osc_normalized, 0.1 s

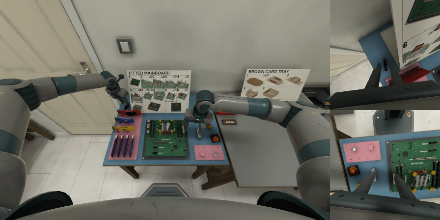R 467 -162 95, 0 1 -100, 23 97 1, 70. L 717 294 57, 20 -7 -98, -35 -94 0, 29. Base. Head 0 52. Camera 132 0 722, 61 0 -79, 0 -100 0

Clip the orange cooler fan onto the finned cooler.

[-0.008, -0.136, -0.022, 0.001, 0.004, 0.093, -0.10, 0.000, 0.000, 0.000, 0.000, 0.000, 0.000, 0.54, 0.000, 0.000, 0.000, 0.000, 0.000]
